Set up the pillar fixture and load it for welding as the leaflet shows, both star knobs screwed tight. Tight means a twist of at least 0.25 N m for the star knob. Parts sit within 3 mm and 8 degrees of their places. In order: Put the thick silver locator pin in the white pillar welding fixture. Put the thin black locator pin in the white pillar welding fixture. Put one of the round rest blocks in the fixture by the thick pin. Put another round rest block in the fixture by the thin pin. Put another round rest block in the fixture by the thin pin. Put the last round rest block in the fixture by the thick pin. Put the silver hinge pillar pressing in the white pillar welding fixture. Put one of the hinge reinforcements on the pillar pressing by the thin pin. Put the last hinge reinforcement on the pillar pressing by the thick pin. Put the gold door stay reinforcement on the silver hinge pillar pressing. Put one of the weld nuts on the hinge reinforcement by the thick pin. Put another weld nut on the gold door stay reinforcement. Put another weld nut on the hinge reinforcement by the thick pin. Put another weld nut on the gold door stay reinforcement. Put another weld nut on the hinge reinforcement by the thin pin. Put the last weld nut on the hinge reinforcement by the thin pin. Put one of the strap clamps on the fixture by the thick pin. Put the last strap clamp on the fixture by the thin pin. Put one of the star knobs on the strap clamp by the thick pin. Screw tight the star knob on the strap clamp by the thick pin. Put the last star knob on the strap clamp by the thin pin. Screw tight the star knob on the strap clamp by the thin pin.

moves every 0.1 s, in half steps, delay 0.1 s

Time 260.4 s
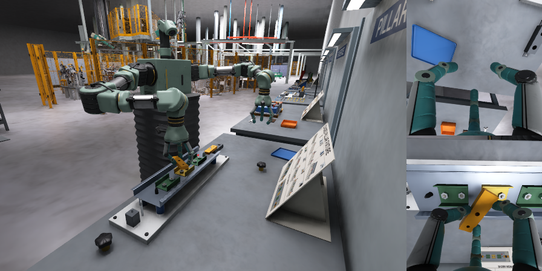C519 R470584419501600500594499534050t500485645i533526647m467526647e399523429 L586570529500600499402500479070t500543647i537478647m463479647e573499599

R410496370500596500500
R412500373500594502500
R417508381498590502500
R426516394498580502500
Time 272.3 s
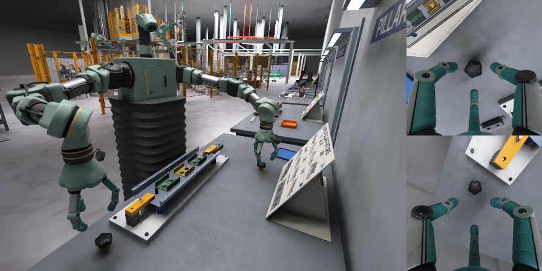C519 R430583353500600500588500453069t500457647i537521647m463522646e374521397 L574601471500600500438500421070t500543647i537479647m463479647e545522534

hold
hold
L498500504500476500500t500495500i495503500m505503500
L498502504500450500500
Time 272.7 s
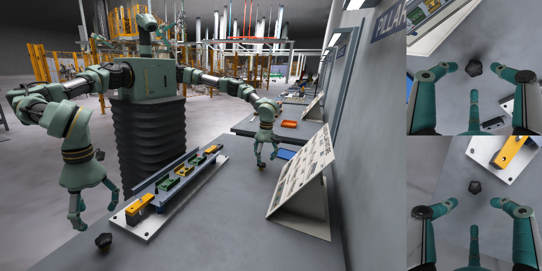C519 R430583353500600500588500453069t500457647i537521647m463522646e374521397 L574601472500600500443500418065t500540647i535480647m465480647e545522534

L498504506500426500500t500495500i495503500m505503500
L498504506500416500500t500496499i496502499m504503499
L497504508500412500500t500492498i491505497m509505497
L497504508500412500500t500499500i499500500m501500500
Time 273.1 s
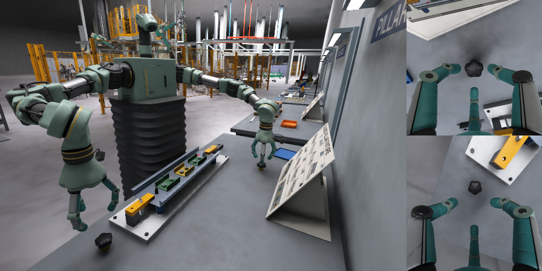C519 R430583353500600500588500453069t500457647i537521647m463522646e374521397 L574602472500600500486500401049t500533646i528484645m472484646e545524534

L497504508500412500500i502499501
L496506506498414500500m496498501
L496516506500432500500
L498530506500454500500t500501500
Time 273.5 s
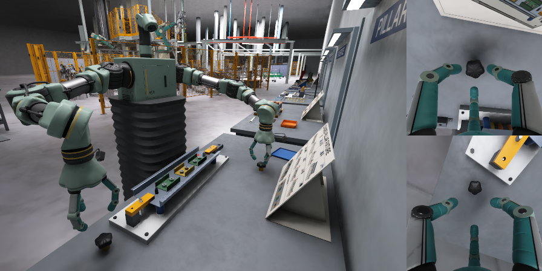C519 R430583353500600500588500453069t500457647i537521647m463522646e374521397 L574604473500600500531500405055t500535647i531482647m469482647e545526535

L498540504
L500540502
L498530502
hold
